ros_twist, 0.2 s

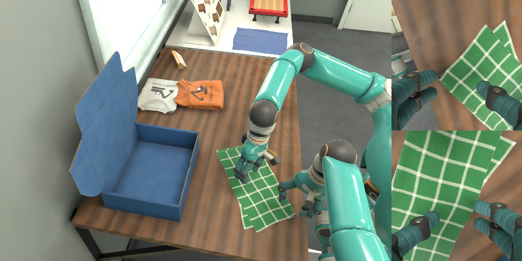R 513 43 89, 0 7 -100, 61 79 6, 40, tips 0 -29 146, 12 28 147, -12 28 147. L 383 134 93, 16 -1 -99, 94 -31 16, 47, tips 0 32 145, 12 -31 147, -12 -31 147. Base. Camera 594 598 825, 11 -69 -72, -98 -17 1

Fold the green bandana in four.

right_twist: {linear: {x: -0.025, y: -0.089, z: 0.001}, angular: {x: -0.04, y: -0.01, z: 0.57}}
right_gripper: {position: 0.044}
right_thumb: {thumb_x: 0.000, thumb_y: -0.008, thumb_z: 0.000}
right_index: {index_x: 0.000, index_y: 0.009, index_z: 0.000}
right_middle: {middle_x: 0.000, middle_y: 0.008, middle_z: 0.000}
left_twist: {linear: {x: 0.059, y: 0.030, z: 0.009}, angular: {x: -0.02, y: 0.14, z: -0.34}}
left_gripper: {position: 0.049}
left_thumb: {thumb_x: 0.000, thumb_y: 0.012, thumb_z: 0.000}
left_index: {index_x: 0.000, index_y: 0.000, index_z: 0.000}
left_middle: {middle_x: 0.000, middle_y: 0.000, middle_z: 0.000}
cmd_vel: {linear: {x: 0.000, y: 0.000}, angular: {z: 0.00}}
